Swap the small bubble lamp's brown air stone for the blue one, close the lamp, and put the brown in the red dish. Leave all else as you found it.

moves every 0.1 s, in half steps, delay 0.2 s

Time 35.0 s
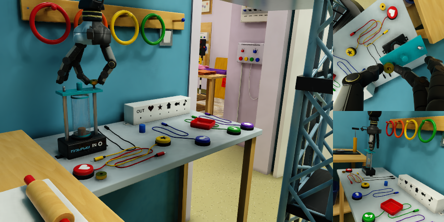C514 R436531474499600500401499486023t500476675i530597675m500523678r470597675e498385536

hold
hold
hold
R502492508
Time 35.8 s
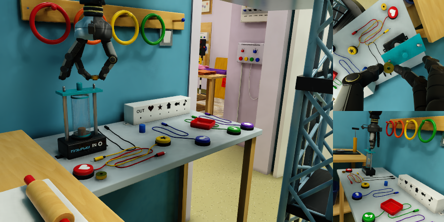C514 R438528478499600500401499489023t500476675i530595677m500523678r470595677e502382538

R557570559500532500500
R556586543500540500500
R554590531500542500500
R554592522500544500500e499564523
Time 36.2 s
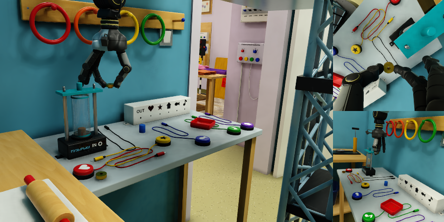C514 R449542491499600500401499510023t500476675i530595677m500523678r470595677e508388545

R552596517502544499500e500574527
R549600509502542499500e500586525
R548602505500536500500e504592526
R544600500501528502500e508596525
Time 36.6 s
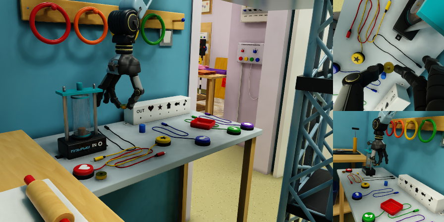C514 R460562494499600500409499541023t500476675i530595677m500523678r470595677e508403550

R541594497501520502500e509592520
R528576497e509578514
R513554500500504500500
R506534500
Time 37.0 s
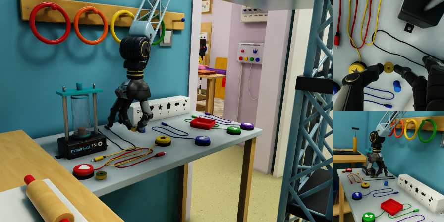C514 R468582494499600500416499554023t500476675i530595677m500523678r470595677e510422555

R501520497
R498510501
R498508501
hold
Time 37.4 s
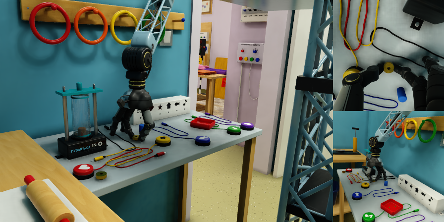C514 R468587494499600500417499555023t500476675i530595677m500523678r470595677e509427554

hold
Rt500507498m500488496
R500502500t500501500m500499500
Rt500499500m500501500
Rt500499500
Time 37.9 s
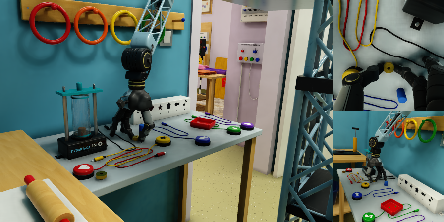C514 R468587494499600500416499555024t500476675i530595677m500524678r470595677e509427554

Rt500498500m500501500
hold
Rt500494500i500502499m500505500r500502499
Rt500489501i500515491m500509500r500515491
Rt500486501i500521488m500511500r500521488
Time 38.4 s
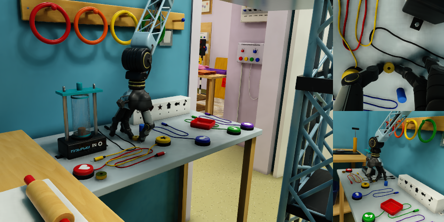C514 R468587494499600500416499555027t500475675i530595677m500525678r470595677e509427554

Rt500486501i500520487m500510500r500520487
Rt500488501i500516489m500507500r500516489
R502496499t500489501i500510492m500505500r500510492
R502486499t500488500i500507494m500504500r500507494
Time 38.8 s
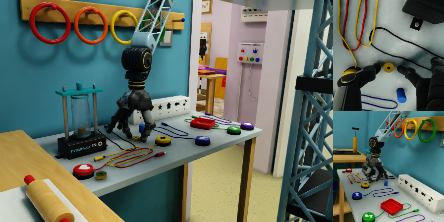C514 R468587494499600500416499555048t500465675i530615665m500536678r470615665e509427554

R500466500t500492500i500503497m500504500r500503497
R497440499t500499500i500502498r500502498e506450500
R489414493500502500500i500505496r500504496e508430498
R479396486502506499500t500503500e504412492
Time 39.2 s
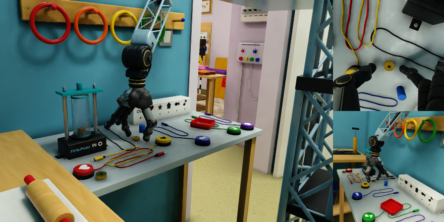C514 R468582494499600500417499555063t500453676i530621660m500540678r470621660e510421555

R467386475500510500500i500503497e498410482
R456388468500512500500r500505496e492412475
R448394462500514500500e486420469
R440398457500516500500r500504497e483430468
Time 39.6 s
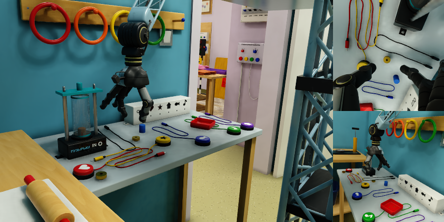C514 R463560490498600501420498559062t500456676i530625657m500541678r470621660e510403552

R434404454500516500500r500500499e477444461
R427410450500516500500e472450461
R422418448500514500500r500499500e467460458
R418424443500512500500e462470456
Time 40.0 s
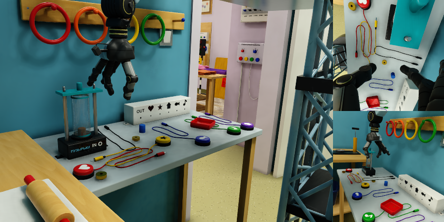C514 R451539482498600502427497568062t500456676i530625657m500541678r470624658e506389544

R418434443500510500500r500503497e460480456
R424448447r500503497e459492459
R440472459501502502500r500503497e464504468
R465502476r500503497
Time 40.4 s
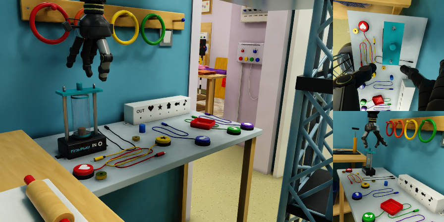C514 R434524470498600502433497574062t500456676i530625657m500541678r470619662e497385535

R484516490r500503497
R495512497500500500500r500503497
R500504500
Rr500505496
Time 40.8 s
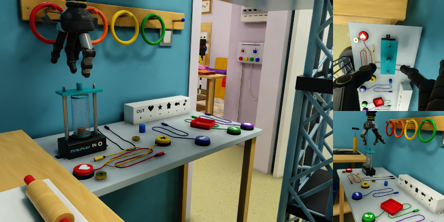C514 R427524465498600502433497574062t500456676i530625657m500541678r470617664e493387532

hold
hold
R501518502t500503500m500497500r500507494
R499534504t500507500m500493500
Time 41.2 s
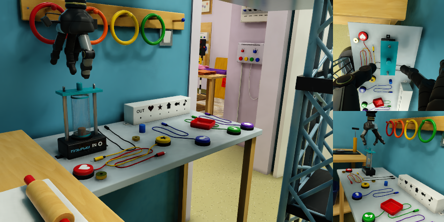C514 R427524465498600502433497574062t500456676i530625657m500541678r470619662e493387532

R499540504t500510500m500490500
R499532503t500512500m500488500
R502526499t500512500m500488500
R502520499t500512500m500488500
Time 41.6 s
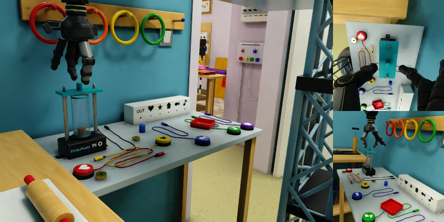C514 R427530466498600502433497574048t500462676i530625657m500534678r470625657e491392532

R500512500t500512500m500488500
Rt500512500m500488500
R500500500t500502499m500497499
Rt500508497i500496504m500488495r500497502
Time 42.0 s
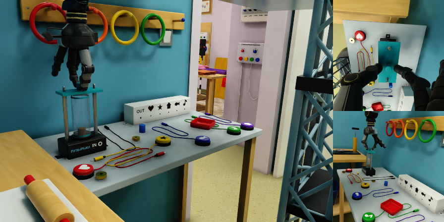C514 R427534466498600502433497574021t500476676i530625657m500520678r470625657e490394532

Rt500514494i500493506m500479490r500494505
Rt500519492i500493506m500473487r500492507
Rt500518493i500492506m500475489r500492506
R500494500i500492506r500492506
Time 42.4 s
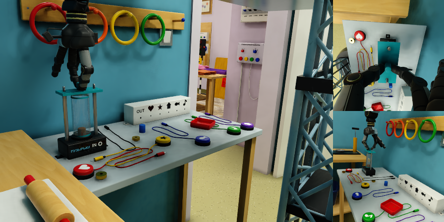C514 R427534466498600502433497574012t500480675i530621661m500515676r470621660e490394532

R500486500i500492506r500492506
R500472500i500492505m500475488r500492505
R503462501i500492505r500492505
R511454507i500492505r500493504
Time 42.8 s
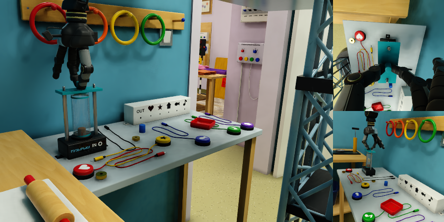C514 R427532466498600502433497574011t500481675i530612667m500515677r470612667e491392532

R525450517500498500500i500492505r500492504
R547454539500492500500i500492504r500493504
R569466562500488500500
R574488579497482499500r500494503
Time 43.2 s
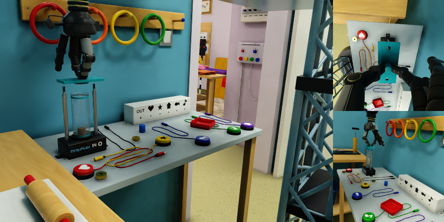C514 R430523468498600503432496574011t500481675i530602673m500515677r470602673e498383535

R568512585499474498500i500496501r500497501e578498559
R558536586499470498500
R548552581499468498500i500497501r500498501
R538564578500466500500
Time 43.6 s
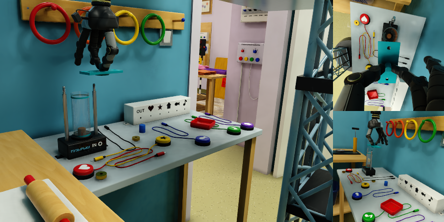C514 R445522485497600502422496562011t500481675i530596675m500515677r470596676e515381547

R529572575500464500500
R523580570500464500500
R517584566502464499500
R513588559502466499500e509564527
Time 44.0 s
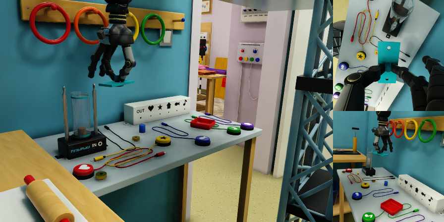C514 R452536501497600501409497540011t500481675i530594676m500515677r470595677e522391555

R509592554500468500500
R506600551500472500500
R504602543501476502500
R500600532501484502500e487578506
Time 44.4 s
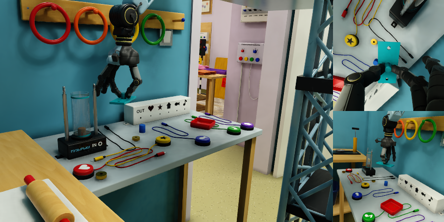C514 R454553512498600500402498519011t500481675i530594676m500515677r470595677e523401559

R499592521503490501500e492576507
R500574513e487562500
R499552504501498502500
R500532500
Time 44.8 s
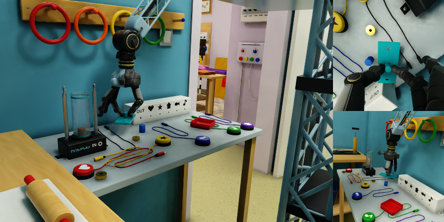C514 R455576520497600500400497506011t500481675i530594676m500515677r470595677e520421561

R500516500
R500510500
R499508498
hold
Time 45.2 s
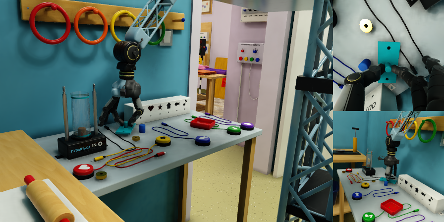C514 R455583520497600500400497505011t500481675i530594676m500515677r470595677e519425560

hold
Rt500512495m500481492
R500500500t500504499m500493498
Rt500499500m500500501
Rm500501500
Rt500499500
Rm500501499
Rt500497500i500502499m500503500r500502499
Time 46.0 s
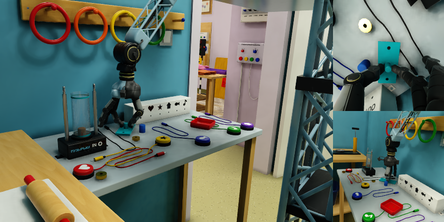C514 R455583520497600500400497505015t500479675i530594676m500517677r470595677e519425560

Rt500492500i500511494m500508500r500511494
Rt500491500i500517491m500509500r500517491
Rt500495500i500522487m500506500r500523486
R500498500i500518489m500503501r500516489
R500488500t500497501i500514490m500504501r500510492
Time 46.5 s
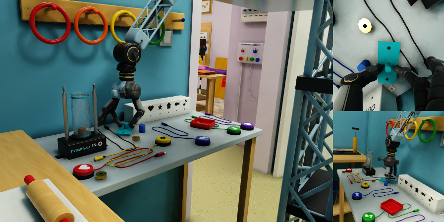C514 R455583520497600500400497505031t500471675i530610668m500525677r470611668e519425560

R499476498t500494501m500507501r500505496
R498456494t500490500i500504496m500510500
R492438484500502500500t500488500m500512500e506454500
R479422463500506500500t500487500i500503497m500512500r500505496e496446493
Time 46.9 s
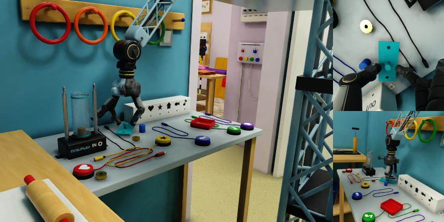C514 R454578519497600500400497506041t500467676i530622659m500532678r470619662e520421560

R470416440500510500500t500487500i500505496m500512500r500504496e477446480
R462418424499514498500t500487500m500512500e463446470
R458422417499518498500t500487500i500504497m500512500e457452466
R457426415499520498500t500487500i500501499m500512500e457462466
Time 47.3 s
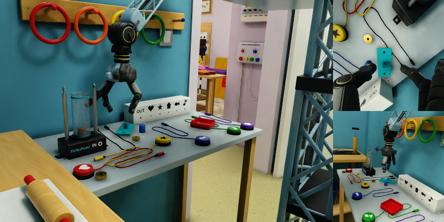C514 R449561508496600500401496512069t500453676i530624658m500545678r470623658e516409557

R455430414500522500500t500488500m500512500e454468462
R454434412500522500500m500508500e450468457
R454436410499520498500e450470455
R453438408499518498500e449474454
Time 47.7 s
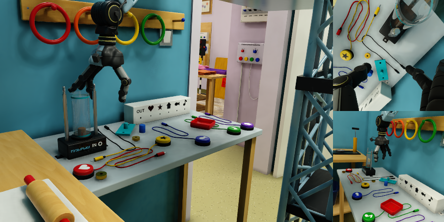C514 R439546490497600501404497528096t500440676i530624658m500559678r470624657e506401549

R454442410500516500500e451478453
R461454418500510500500
R467468433500506500500
R477490457
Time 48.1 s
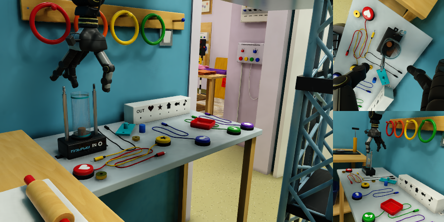C514 R430534472498600501408497539099t500438676i530623658m500560678r470624657e496396539

R487506479
R496512493
R500506500
hold
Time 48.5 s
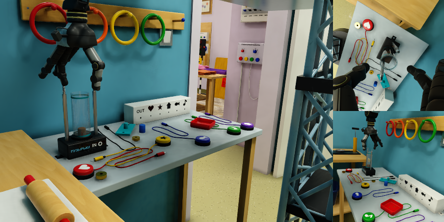C514 R427534465498600501408497540099t500438676i530623658m500560678r470624657e491397535

hold
hold
R499518503t500504500m500498500
R499534504t500508500m500495500
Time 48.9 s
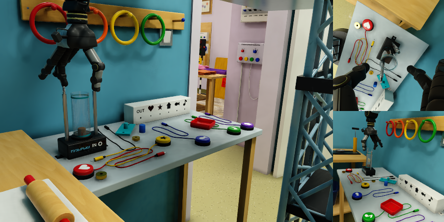C514 R427534466498600501408497540099t500438676i530623658m500560678r470624657e491397535

R499540503t500511500m500491500
R499532503t500510500m500489500
R500526500m500488500
R500520500t500505500m500488500
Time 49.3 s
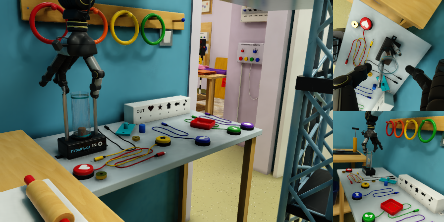C514 R427541466498600501408498540082t500447676i530623658m500553678r470624657e489402535

R500512500t500507500m500488500
R500504500t500509500m500488500
Rt500511500m500489500
Rt500512500m500495500
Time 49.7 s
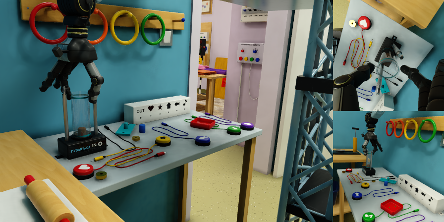C514 R426544466498600501408497540065t500452676i530623658m500541678r470624657e489404534

Rt500501499m500498499
Rt500504499i500499500m500491498r500497503
Rt500506498i500496504m500482495r500493506
R500494500t500511498i500492506m500480495r500493506
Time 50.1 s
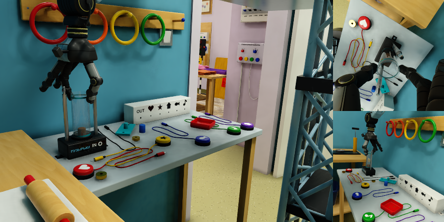C514 R426544466498600501408497540053t500459676i530623659m500535678r470624657e489404534

R500486500i500492506m500483495r500492506
R500472500t500513497i500492506m500482495r500492506
R502460499i500492505r500492506
R508450493i500492505r500492505
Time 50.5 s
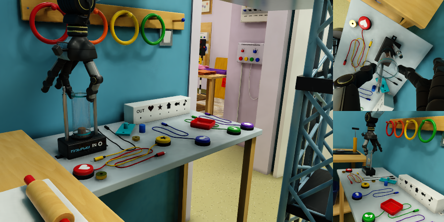C514 R426543466498600501408497540050t500459676i530614666m500532678r470616664e489403534

R514448485i500493504r500492505e516466505
R526458470i500492504r500492505
R534472455500498500500i500493504r500492505
R531482429500488500500i500493503r500492504
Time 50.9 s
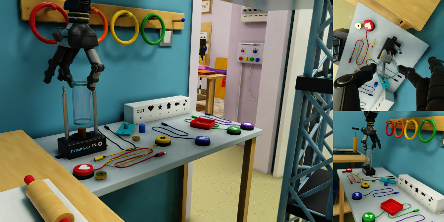C514 R429532463497600501408497540050t500459676i530604672m500532678r470606671e492395535

R523490408499476498500i500494503
R505504399499466498500
R488522405499458498500i500497501r500496502
R476550426500454500500
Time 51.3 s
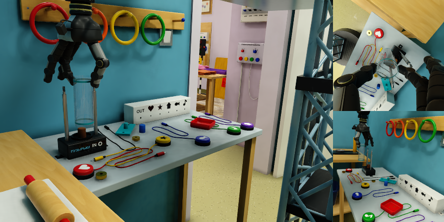C514 R434530446497600501403497525050t500459676i530596676m500532678r470598675e485394526

R469572451500456500500
R472586484498464501500e470576485
R480586509498474501500e482574497
R489572518498486501500
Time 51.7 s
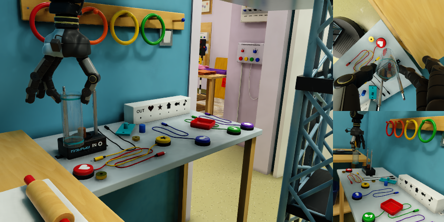C514 R428544434498600500400498495050t500459676i530595676m500532678r470595677e474407517

R496552512
R499532504
R501520502501500502500
R501512502
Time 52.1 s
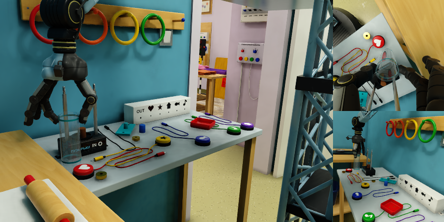C514 R427556437498600499401498488050t500459676i530595676m500532678r470594677e473416518

R500508500
hold
hold
Rt500509499m500486497
R500500500t500503499m500495499
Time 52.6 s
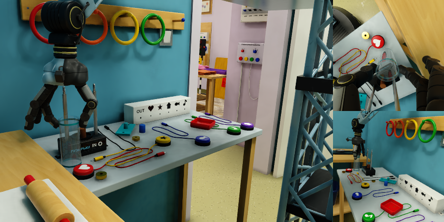C514 R427557437498600500401497488050t500459676i530595676m500533678r470594677e472417517

Rt500499500m500501500
hold
Rt500499500
Rt500499500m500501500
Rt500497500m500502500
Rt500493500i500510495m500509500r500510495
Rt500491500i500517491m500511500r500517491
Rt500494500i500517491r500521487
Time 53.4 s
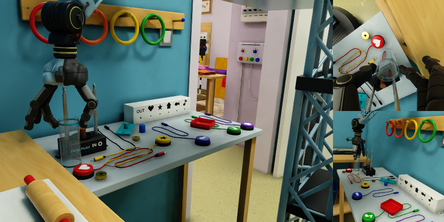C514 R427557437497600500401497488058t500456675i530596675m500537678r470596676e472417517

Rt500498500i500516490m500505500r500519487
Rt500501500i500514490r500513490
Ri500511491r500509492e494486487
Ri500508494r500505495e489462474
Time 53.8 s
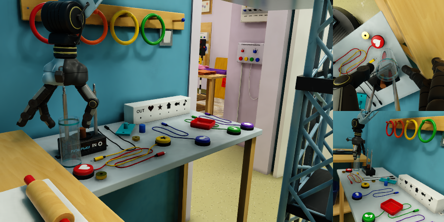C514 R427557437497600500401497488072t500451676i530617664m500546678r470619662e472417517

Rr500504497e486448463
R502500499e483452455
Re485450454
Re488452456
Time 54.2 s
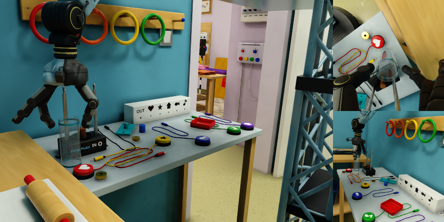C514 R427557437497600500401497488071t500451676i530624658m500546678r470625656e469408510

Re486456452
Re488456451
Re488460449
Re490464451
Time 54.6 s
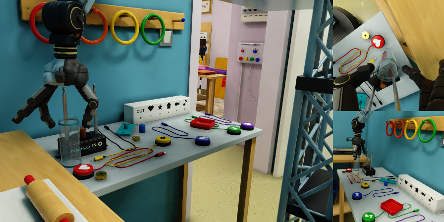C514 R427558437497600499401497488071t500451676i530624657m500546678r470625657e467398500

R501498502e492462450
R501498502e492468450
Re492470450
Re492476450
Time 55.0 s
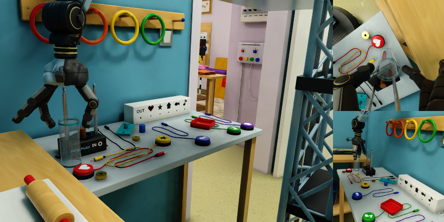C514 R427557437497600499401497488071t500451676i530624657m500546678r470625657e465391490

Re495476451
R499494503t500501500e498476463
R500484500e504480486
R500466500498502501500e513474508
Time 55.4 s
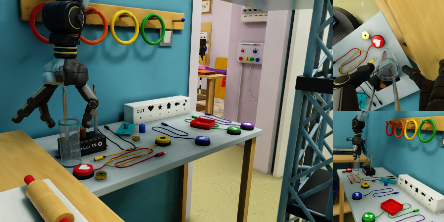C514 R427557437497600499401497488071t500451676i530624657m500546678r470625657e464386480

R501448502496506501500
R501434504487516500500
R501434508473532500500
R501440515461546504500
